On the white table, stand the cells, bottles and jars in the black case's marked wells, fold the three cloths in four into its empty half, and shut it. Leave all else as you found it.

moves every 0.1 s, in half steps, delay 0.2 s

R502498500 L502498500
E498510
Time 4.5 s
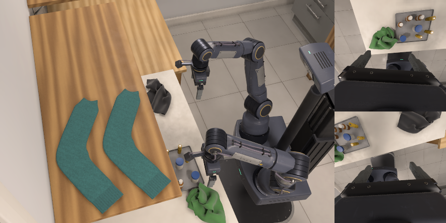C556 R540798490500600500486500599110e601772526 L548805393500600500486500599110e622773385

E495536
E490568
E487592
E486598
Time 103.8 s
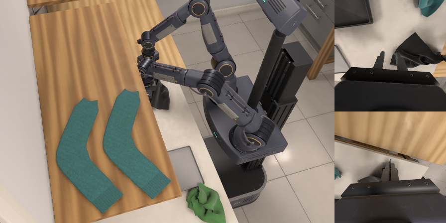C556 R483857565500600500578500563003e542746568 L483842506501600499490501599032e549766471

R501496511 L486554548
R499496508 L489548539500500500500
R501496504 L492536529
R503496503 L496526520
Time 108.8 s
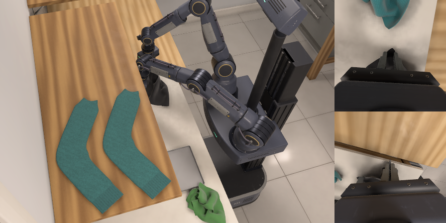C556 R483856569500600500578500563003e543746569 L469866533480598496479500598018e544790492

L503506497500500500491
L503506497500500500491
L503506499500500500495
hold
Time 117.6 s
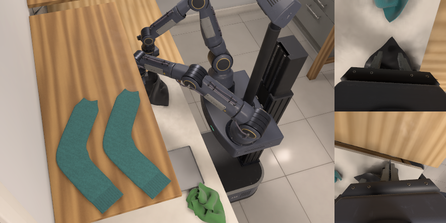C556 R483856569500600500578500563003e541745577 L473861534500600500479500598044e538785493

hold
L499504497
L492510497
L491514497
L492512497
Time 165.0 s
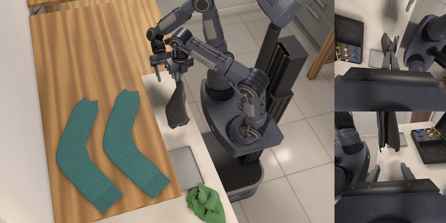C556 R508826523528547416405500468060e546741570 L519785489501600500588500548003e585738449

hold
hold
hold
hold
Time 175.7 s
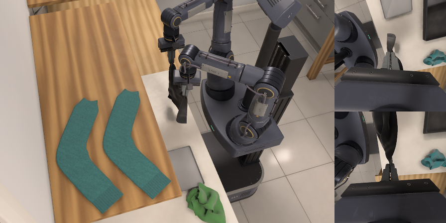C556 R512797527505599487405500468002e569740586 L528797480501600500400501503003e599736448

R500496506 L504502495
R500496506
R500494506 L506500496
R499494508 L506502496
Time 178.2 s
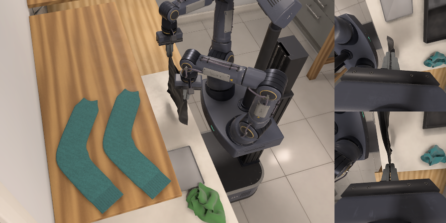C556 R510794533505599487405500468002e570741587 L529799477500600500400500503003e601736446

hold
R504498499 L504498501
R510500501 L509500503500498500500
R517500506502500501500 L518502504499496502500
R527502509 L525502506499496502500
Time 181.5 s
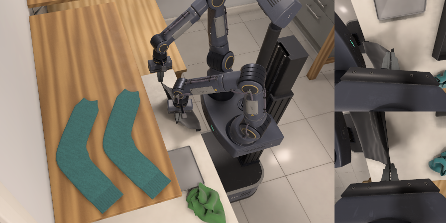C556 R498838529503599490405500468002e552739568 L521842474500600500400500491003e581739455

R458538486 L466532489
R459538484 L465532486
R459538484 L465532486
R459538484e453522459 L465532486
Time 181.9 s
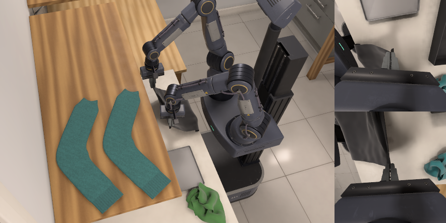C556 R488847526503599490405500468002e541742560 L513849472500600500400500492003e571743457

R458538486 L465532486
R456538485 L465532486
R458538486 L464532488
R461534485 L464528488
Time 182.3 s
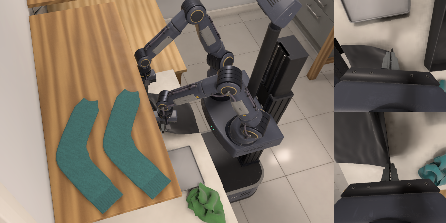C556 R478855523503599490405500468002e530747552 L504856469500600500400500492003e562748458

R462530487 L466526489
R466524489 L470522488
R472518490 L474518489
R480512491 L480514491
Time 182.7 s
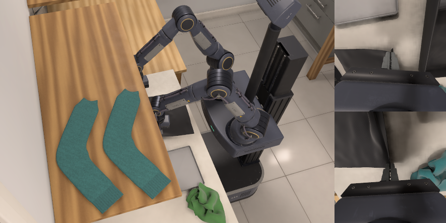C556 R470863520503599490405500468002e522754548 L496863466500600500400500491003e555753458

R487508496 L487510496
R494504498 L495504496
hold
hold
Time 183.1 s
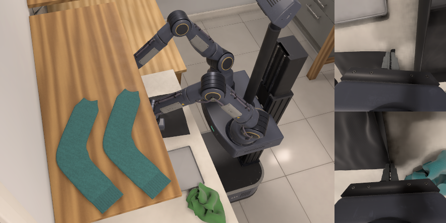C556 R465866519503599490405500468002e519756546 L492866465500600500400500492003e551756458

hold
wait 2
R504492501 L502496501
R508486503501502503500 L504492501499500502500
R511480504501504504500 L506488500499498504500
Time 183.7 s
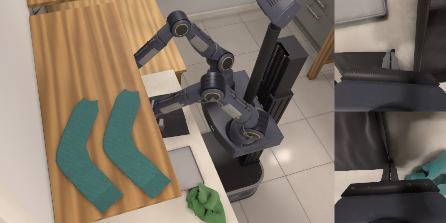C556 R465865518503599490405500468002e519756546 L492866465500600500400500491003e552756458

R516474503501504504500 L508486501501498504500
R520468504501504504500 L510484501501498504500
R521462505501506504500 L512480502498498506500
R525460508500506506500 L514478503498498506500
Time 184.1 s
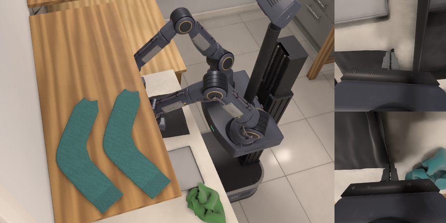C556 R468860519499600490404497471002e525752548 L493863465497600500401497490003e554753458

R527462509500506506500 L515480501500496506500
R531468508497504508500 L516482501500498506500
R535476508497502508500 L518486504499500508500
R541478510497502508500 L520488504499500510500
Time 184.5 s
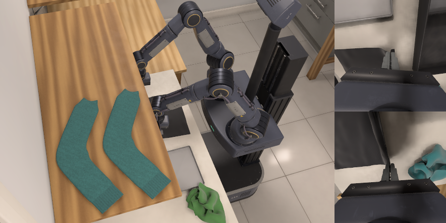C556 R473853521494599490404492475002e533746552 L496859465492600499401492489003e560749458

R543480510499502508500 L520490503499500510500
R541482510499500510500 L522490503499500508500
R541484510497500509500 L521490505499498508500
R543484510497502509500 L521492505497500509500
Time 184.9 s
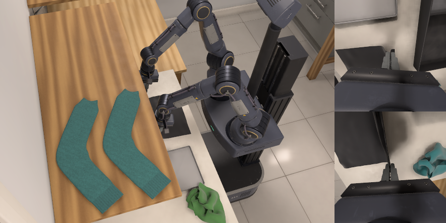C556 R482849523487599488404485476002e543741558 L500857466485599499402485489003e566745458

R543488510497502508500 L521494505497500509500
R541496510499500508500 L522496503499500510500
R541506510499500510500 L522498503499500510500
R541512510497502509500 L522502503499500508500
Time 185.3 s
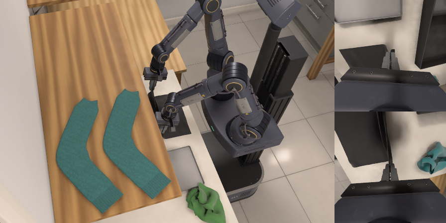C556 R491847525481597487405478477002e552738565 L504855467478597497403478489003e572742460

R542514512497502509500 L521502505499500508500
R540514511499500510500 L522504503499500510500
R540516511499500510500 L522504503499500510500
R540516511497502508500 L522504503499500510500
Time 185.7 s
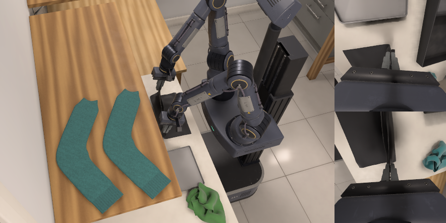C556 R499850528474595485407471478002e558738570 L509856468471596497405471489003e576740462

R539518511497502508500 L520506504499500510500
R535524510499500508500 L520508504499500508500
R532530506499500508500e503494465 L518510502497500508500
R530532506497500508500 L516510501497498508500
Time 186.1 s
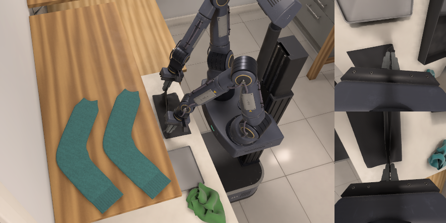C556 R507854530468593484409465479002e561737572 L513858470465593496407464489003e579739465

R530532506498500506500 L516510501498500506500
R526526504498500506500 L515508501500500506500
R520522504e523504351 L513506500500500506500
R515514505499502504500e511512392 L512506502499500504500
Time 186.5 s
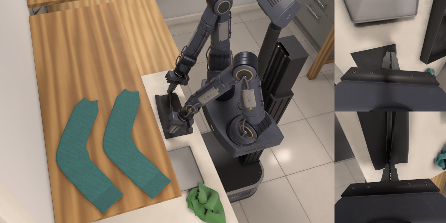C556 R513861531464591482411460479002e563735550 L516860470460592495409460489003e580740471

R511512506499502504500e501514429 L508504503
R505506504e499510460 L504502501499500502500
R503502503e498504487
Re499500497
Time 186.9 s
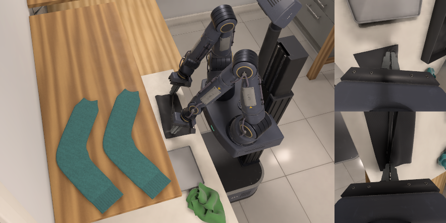C556 R515864531461590482411458480002e565738533 L517861470458591495410458490003e581740474

Re498500499 L503498499
Re500500500
Re500500500
Re500500500
L502498501500500500540
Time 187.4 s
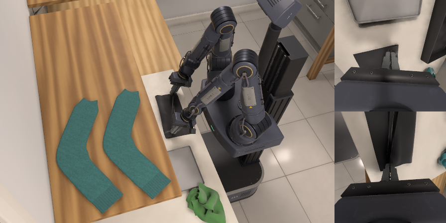C556 R515864532461590482411458480002e564738533 L517861470458591495410458490003e581740474

L502500501500500500540
L502500501500500500540
L503498499500500500540
L503498499500500500536
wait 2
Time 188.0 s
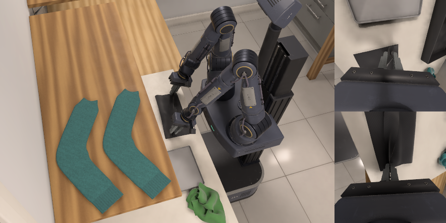C556 R515864532461590482411458480002e564738533 L517861470458591495410458489030e581740473

hold
hold
hold
L506486502
L509472503
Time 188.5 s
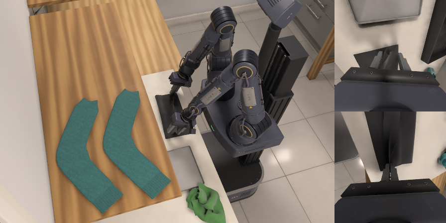C556 R515864532461590482411458480002e564738533 L517861470458591495410458489044e581740473

L516460503
L519454500499502497500
L524458491498510487500
L525464481499516477500
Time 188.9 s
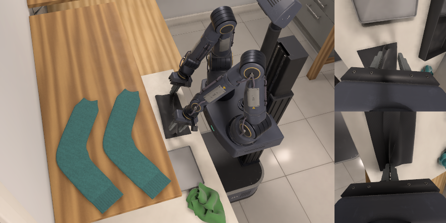C556 R515864532461590482411458480002e564738533 L520853471459591495410458490044e590737469

L528466474499518472500
L528466474499520472500
L528468474499520472500
L527470475499518472500
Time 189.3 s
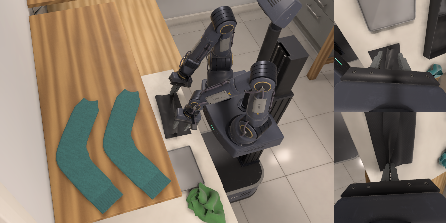C556 R515864532461590482411458480002e564738533 L526846466476597499403476503044e595735452

L526472479498516474500
L523476482499514478500
L518482485499512485500
L512486489499508489500
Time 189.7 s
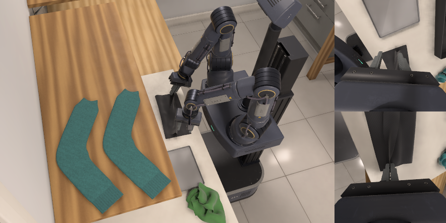C556 R515864532461590482411458480002e564738533 L531840461494600500401494516044e597736447

L506492496500504494500
L503498499
hold
hold
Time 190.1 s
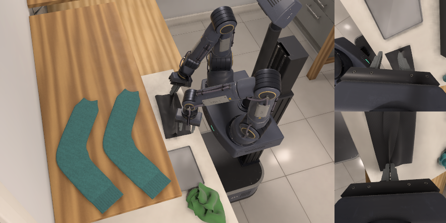C556 R515864532461590482411458480002e564738533 L532838459500600500402500520044e596736447

R501496498501500498500 L503498499498504499500
R499492497501498496500 L503498497497508501500
R499492496503498491500 L503498497497512501500
R491482495505498491500 L503496497497516501500
R482474496504500495500 L501496496497518501500
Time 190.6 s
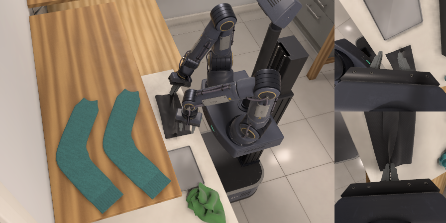C556 R515863531464592482410461479002e563736545 L532838459499600499403500523044e597736446

R482470498504500495500 L504496495497518501500
R489474494505498491500 L504496493497518501500
R486470491506496487500 L503494491497524503500
R483466488505496485500 L504494489495530503500
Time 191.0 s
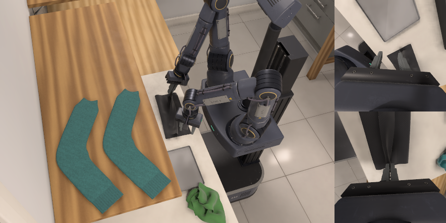C556 R512858530469594485408466478002e559737570 L533838458499600497407500536044e598736445

R481462487506496483500 L504494489495534503500
R483462488508496482500 L504492489495534503500
R485462489508496484500 L504492489494532504500
R489462490506498489500 L503494491494532506500
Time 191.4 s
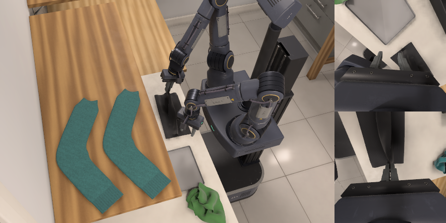C556 R508851528481598489406478474002e558738572 L533836455496600495417499556044e601736443

R494464492504498493500 L502492494495532509500
R499464491506498496500 L500490494496532511500
R499464491508498496500 L500490494496532511500
R501466492507500498500 L500492494494530511500
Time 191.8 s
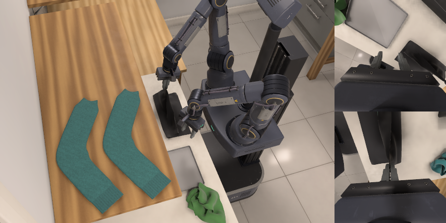C556 R506843526489599493405487471002e558738572 L533835453489599493433498575044e606737439

R501466492505500497500 L497492495494530511500
R501466492505500497500 L499492496496530511500
R501466492506498496500 L499492496496530511500
R501466492506498496500 L499490496496532511500
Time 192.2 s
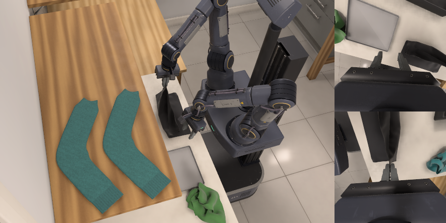C556 R505836524491600498405491470002e559738572 L532833452479597493453496588044e611738436

R499464491507498498500 L499490497496532511500
R501466492507500498500 L499490496494530511500
R501464492505500497500 L499490496494530511500
R501464492506500496500 L499490496496532511500
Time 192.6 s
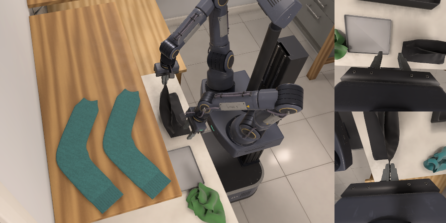C556 R505828522493600502405494469002e559738571 L532832451469595496475496597044e617739432

R500464494506498496500 L499492496496532511500
R500466494505498497500 L499492497496530511500
R500464494505498497500 L499490502498530512500
R503464492505500497500 L499492504502530513500
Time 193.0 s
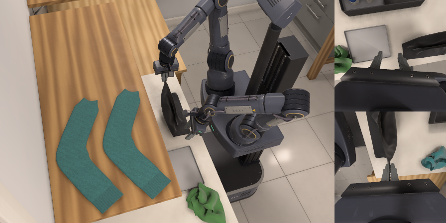C556 R504821520496600506405498468002e558737570 L531830450461592501499498600044e622741429

R506464496504500499500 L497494509506530513500
R507464498504500501500 L496494513508528513500
R507462498504500501500 L497494516510528514500
R507462498504500501500 L497494516510528514500
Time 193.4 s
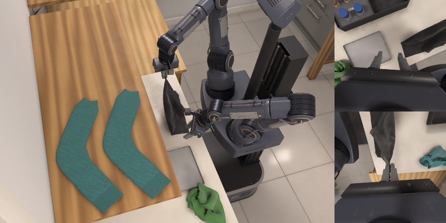C556 R505813519496599510405500468002e559737570 L530829451454588513522497598044e626743427

R509462499 L497494516512530515500
R509462499502500501500 L497494514512528515500e503510480
R508462496504500501500 L497494514510528514500e499512477
R508462496 L497494516510530514500e494510479
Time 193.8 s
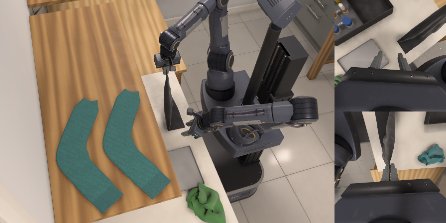C556 R506805518495599512405499468002e560737570 L529827454450581531542492590044e628745424

R507462498504500501500 L497492516510530514500e490508480
R507462498 L497492514510528514500e487508475
R507462498504500501500 L499492515512528515500e486514468
R509464499 L499494515512528515500
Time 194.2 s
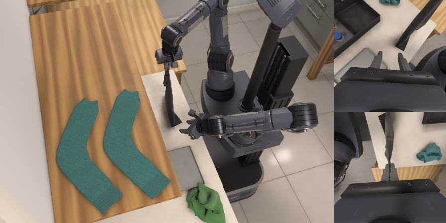C556 R507797517494599514405499468002e560737570 L528826457451573548562491578044e625747419

R509462499504500501500 L499494515509530516500
R507462498 L500494513510530514500
R508464496504500499500 L500494513510528514500
R509462497 L501494515510528514500
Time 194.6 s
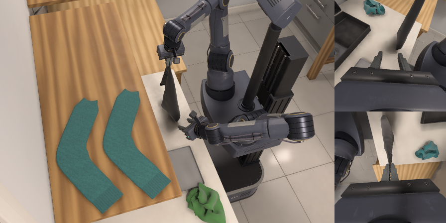C556 R509788517493598516405499468002e560737569 L528825460455563564578493562044e622754407

R509464499502500501500 L502494513511526512500
R508468501502500501500 L502494511509524511500
R506472500502500501500 L501494509507520511500
R504478499502500501500 L501494509506516508500
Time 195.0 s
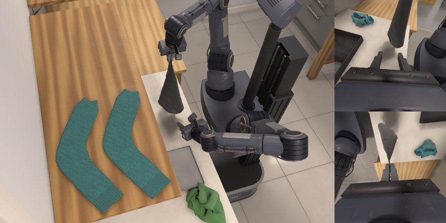C556 R510781516493598518405499468002e560737567 L528824463464553577590496544044e618765395

R504482501502500501500 L503496509504512506500
R504486501502500501500 L503496505503508503500
L501498503503506503500
hold
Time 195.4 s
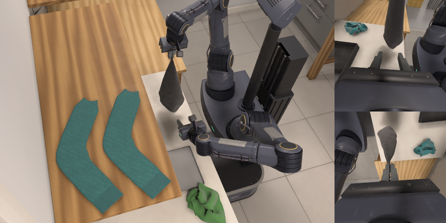C556 R511776515493598520405499468002e559737566 L528823464470548583594500534044e615770391

hold
L501498503
hold
hold
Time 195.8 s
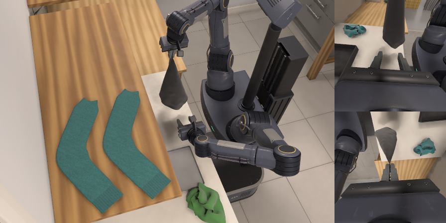C556 R511776515493598520405500468002e559737566 L528823464472547584595500532044e614771390

R501498504 L501498503
L501498504
hold
R501500503
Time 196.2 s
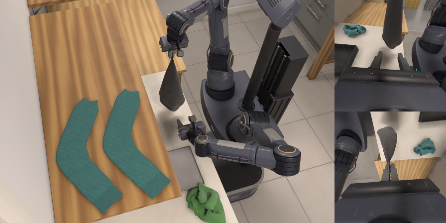C556 R511776515493598520405500468002e559737566 L528823465471547584595500532044e614771390

hold
hold
hold
hold
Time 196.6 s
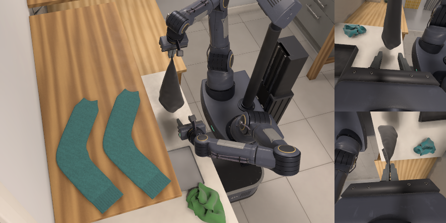C556 R511776515493598520405500468002e559737566 L528823465471547584595500532044e614771390

hold
hold
hold
hold
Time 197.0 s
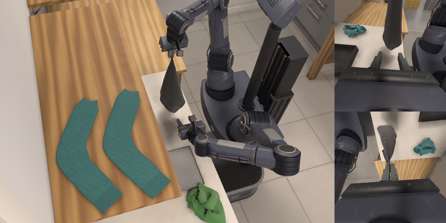C556 R511776515493598520405500468002e559737566 L528823465471547584595500532044e614771390

hold
hold
hold
hold
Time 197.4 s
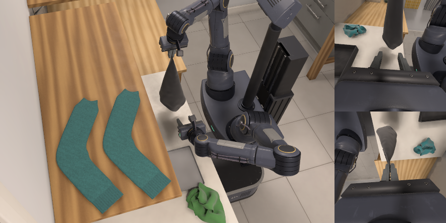C556 R511776515493598520405500468002e559737566 L528823465471547584595500532044e614771390

hold
hold
hold
hold
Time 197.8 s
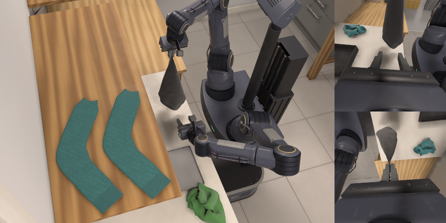C556 R511776515493598520405500468002e559737566 L528823465471547584595500532044e614771390

hold
hold
hold
hold
